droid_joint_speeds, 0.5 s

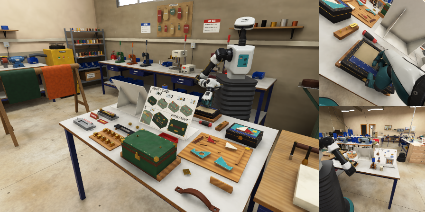R joints -32 26 135 -6 -70 59, 295 -326 878, 10 10 -99, 81 -58 2, 13, tips 18 27 107, 18 66 108, 7 44 70, -10 41 62, -22 41 54. Torso joints 396. Base. Camera 1702 -735 1457, -93 -1 -37, -1 100 0

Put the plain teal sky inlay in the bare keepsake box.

[0.94, -0.29, -0.36, -0.07, -0.66, -0.30, 0.80, -0.002, -0.010, 0.000, -0.002, 0.010, 0.000, 0.000, -0.002, 0.004, 0.000, -0.001, 0.006, 0.000, 0.000, 0.003, 0.000, 0.000, 0.000, 0.000]
